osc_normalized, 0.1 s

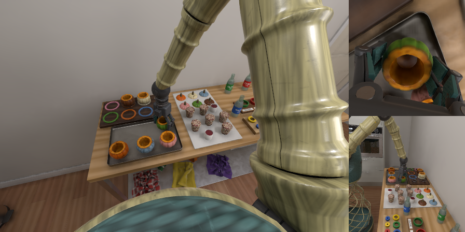R 640 -107 43, 0 1 -100, -73 -68 0, 82. Base. Head -16 45. Camera 129 -23 619, 67 -20 -71, -28 -96 0

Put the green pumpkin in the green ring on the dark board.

[0.021, 0.036, 0.085, 0.000, 0.000, 0.000, -0.41, 0.000, 0.000, 0.000, 0.000, 0.000]
